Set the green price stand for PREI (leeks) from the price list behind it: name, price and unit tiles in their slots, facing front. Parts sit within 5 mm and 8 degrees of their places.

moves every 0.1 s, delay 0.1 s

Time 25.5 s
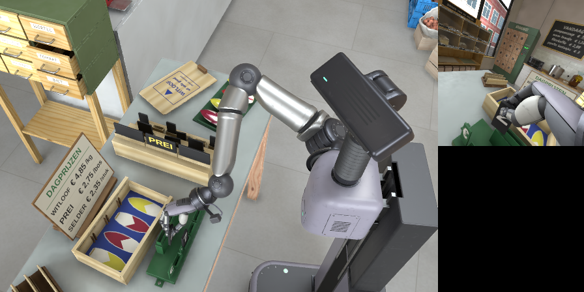C553 R465777374472585455404474510000t513531604i517544606m503543604r489540602e515707454

R502538492500504496500
R501525498
R501515500
R501507500
hold
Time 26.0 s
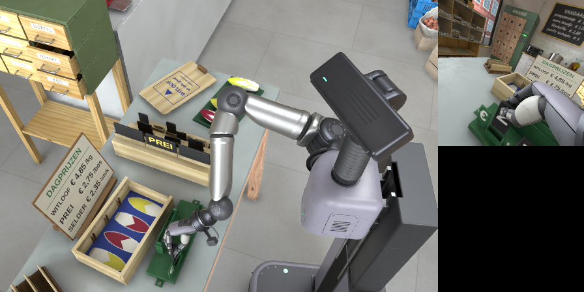C553 R466794370476587457403482518000t513531604i517544606m503543604r489540602e509717445

hold
hold
R501500500499501501500
R503502501498504503500
R504504501498505504500
R503505500499504503500
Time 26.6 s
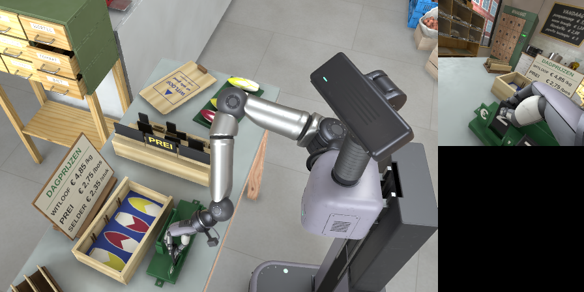C553 R466795370474586457404480519000t513531604i517544606m503543604r489540602e509718445

R502506499
R501506499
R501507499
R500507500
R500506500
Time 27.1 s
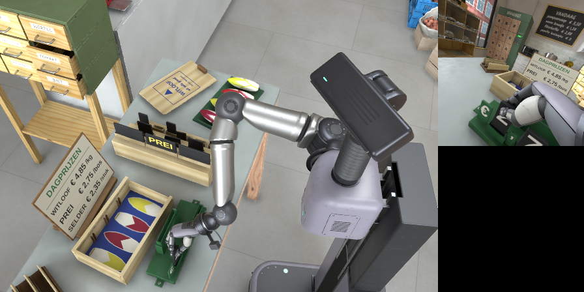C553 R467797370470585457405478523000t513531604i517544606m503543604r489540602e508722444

R500506500
R501506499e499507500
R501507499e499508500
R500505499e499506499
R500503500e500505501
